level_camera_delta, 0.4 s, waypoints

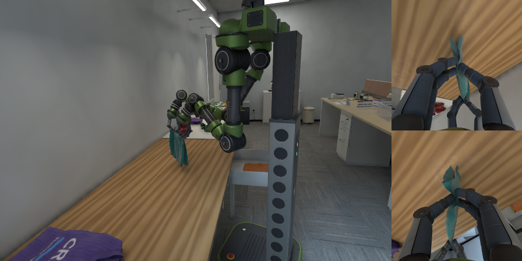R -167 388 1424, -2 100 4, 81 -1 58, 0, tips 0 -9 144, 12 5 145, -12 4 146. L -100 387 1281, -10 98 18, -97 -6 -23, 0, tips 0 10 145, 12 -6 146, -12 -4 147. Base. Camera 1411, -2 27 96, 100 6 0

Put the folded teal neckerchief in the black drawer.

R500500500t500519490i500487494m500483491 L500500500500500500501t500476487i500517492m500520489 B460477458
